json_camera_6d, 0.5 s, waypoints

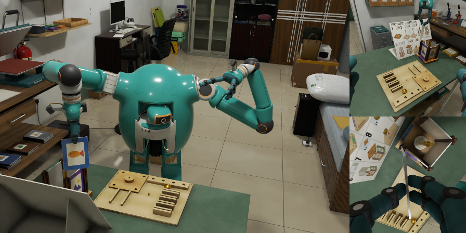R -349 76 1191, -7 89 46, -30 -46 84, 0, tips 0 -9 145, 12 6 146, -12 7 146. L 167 -113 1417, -75 48 -45, -64 -35 68, 126, tips 0 75 145, 12 -74 147, -12 -74 147. Base. Camera 873, 4 -91 -40
{"right": {"position": [-0.349, 0.076, 1.191], "rotation": [-0.951, 0.080, -0.297, -0.300, -0.457, 0.837], "gripper": 0.000, "thumb": [0.000, -0.009, 0.145], "index": [0.012, 0.006, 0.146], "middle": [-0.012, 0.007, 0.146]}, "left": {"position": [0.167, -0.113, 1.417], "rotation": [-0.170, -0.801, -0.573, -0.638, -0.354, 0.684], "gripper": 0.126, "thumb": [0.000, 0.075, 0.145], "index": [0.012, -0.074, 0.147], "middle": [-0.012, -0.074, 0.147]}, "base": [0.000, 0.000, 0.000]}

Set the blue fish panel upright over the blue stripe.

{"right": {"position": [-0.424, 0.065, 1.191], "rotation": [-0.952, -0.163, 0.258, 0.304, -0.443, 0.843], "gripper": 0.000, "thumb": [0.000, 0.000, 0.141], "index": [0.012, -0.001, 0.143], "middle": [-0.012, 0.002, 0.144]}, "left": {"position": [0.167, -0.114, 1.417], "rotation": [-0.170, -0.801, -0.574, -0.638, -0.354, 0.684], "gripper": 0.126, "thumb": [0.000, 0.075, 0.145], "index": [0.012, -0.074, 0.147], "middle": [-0.012, -0.074, 0.147]}, "base": [0.000, 0.000, 0.000]}
